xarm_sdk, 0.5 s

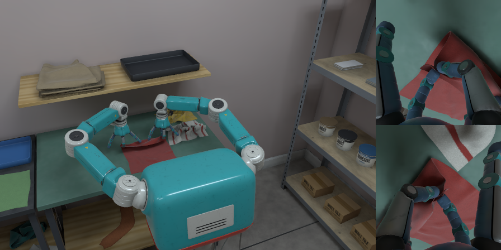R 536 -4 855, -1 1 -100, -99 10 1, 0, tips 0 -8 120, 82 0 119, 0 6 119, -75 0 122. L 532 210 863, -1 -1 -100, 100 -10 -1, 0, tips 0 7 120, 75 0 122, 0 -6 120, -85 0 118. Base. Camera -824 368 1858, 78 -30 -55, -35 -94 0
right.set_servo_cartesian([536.0, -3.7, 855.0, 179.3, 0.3, -95.9])
right.set_gripper_position(2)
right.move_thumb(0.0, -7.6, 120.1)
right.move_index(81.9, 0.0, 119.5)
right.move_middle(0.0, 6.1, 119.1)
right.move_ring(-75.4, 0.0, 121.5)
left.set_servo_cartesian([531.6, 209.8, 863.1, -179.3, 0.4, 84.4])
left.set_gripper_position(0)
left.move_thumb(0.0, 6.5, 120.4)
left.move_index(75.4, 0.0, 122.1)
left.move_middle(0.0, -6.4, 119.8)
left.move_ring(-85.0, 0.0, 117.5)
base.move(0.0, 0.0, 0.0)

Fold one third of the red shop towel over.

right.set_servo_cartesian([516.8, -6.5, 846.1, 168.2, 0.2, -95.9])
right.set_gripper_position(0)
right.move_thumb(0.0, 3.3, 113.2)
right.move_index(84.3, 0.0, 117.3)
right.move_middle(0.0, -8.2, 109.6)
right.move_ring(-75.0, 0.0, 121.7)
left.set_servo_cartesian([507.2, 208.0, 850.5, -168.3, 0.6, 84.1])
left.move_thumb(0.0, -4.2, 113.5)
left.move_index(75.0, 0.0, 122.2)
left.move_middle(0.0, 10.0, 108.7)
left.move_ring(-85.4, 0.0, 117.5)
